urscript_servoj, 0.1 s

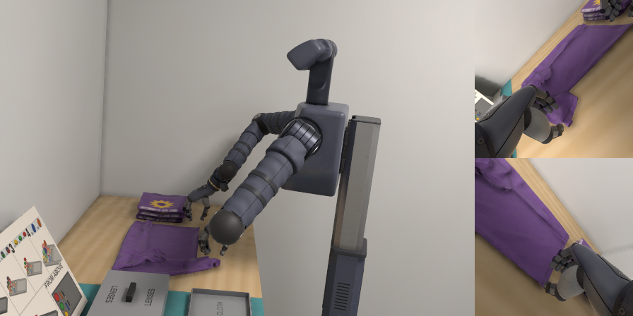R joints 77 47 -118 117 19 -56 78, 468 -169 859, 4 -14 -99, 93 36 -2, 29, tips 15 25 124, 21 69 125, 4 69 125, -12 69 122, -28 71 110. L joints 33 44 -91 137 -5 -94 93, 309 122 858, 0 0 -100, -100 -5 0, 31, tips 14 -24 124, 21 -69 125, 4 -70 125, -12 -70 121, -28 -73 109. Torso joints 773. Base. Camera -99 1748 1536, 21 -95 -21, -97 -24 9
servoj([1.3389, 0.8171, -2.0583, 2.0341, 0.3403, -0.9718, 1.3678]) # right
rq_move(178) # right
set_thumb([0.015, 0.025, 0.124]) # right
set_index([0.021, 0.069, 0.125]) # right
set_middle([0.004, 0.069, 0.125]) # right
set_ring([-0.012, 0.069, 0.122]) # right
set_little([-0.028, 0.071, 0.110]) # right
servoj([0.5677, 0.7747, -1.5950, 2.3850, -0.0944, -1.6436, 1.6271]) # left
rq_move(173) # left
set_thumb([0.014, -0.024, 0.124]) # left
set_index([0.021, -0.069, 0.125]) # left
set_middle([0.004, -0.070, 0.125]) # left
set_ring([-0.012, -0.070, 0.121]) # left
set_little([-0.028, -0.073, 0.109]) # left
set_torso([0.773])
set_base([0.000, 0.000, 0.0000])

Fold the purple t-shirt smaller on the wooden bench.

servoj([1.3335, 0.8146, -2.0577, 2.0282, 0.3365, -0.9696, 1.3693]) # right
rq_move(177) # right
set_ring([-0.012, 0.070, 0.122]) # right
servoj([0.5667, 0.7724, -1.5942, 2.3766, -0.0944, -1.6378, 1.6275]) # left
rq_move(174) # left
set_thumb([0.015, -0.024, 0.124]) # left
set_ring([-0.012, -0.071, 0.121]) # left
set_base([0.000, 0.000, 0.0001])
